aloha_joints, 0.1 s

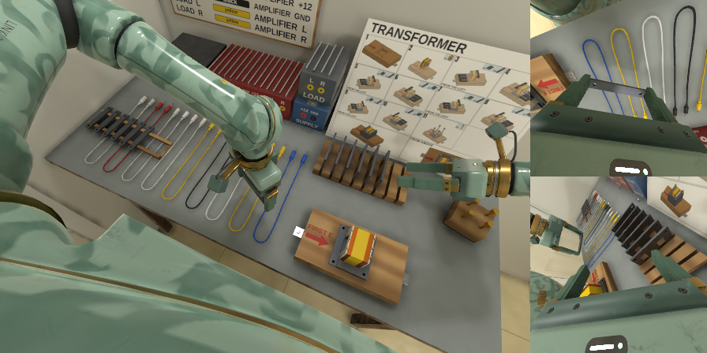R joints 60 46 -71 81 -68 66 -67, 504 -132 125, -2 88 -48, 81 -27 -52, 110. L joints 96 40 -117 126 95 -81 83, 348 156 92, 0 0 -100, 50 87 0, 95. Torso joints 335. Base. Head 25 60. Camera 128 29 575, 46 22 -86, 43 -90 0
[1.670, 0.690, -2.043, 2.196, 1.662, -1.414, 1.454, 0.86, 1.049, 0.795, -1.241, 1.406, -1.190, 1.148, -1.166, 1.00, 0.335, 0.000, 0.000, 0.000, 0.442, 1.039]

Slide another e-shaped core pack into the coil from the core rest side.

[1.652, 0.503, -2.006, 2.141, 1.698, -1.441, 1.269, 0.77, 1.028, 0.686, -1.190, 1.182, -1.191, 1.256, -1.695, 1.00, 0.335, 0.000, 0.000, 0.000, 0.444, 1.037]
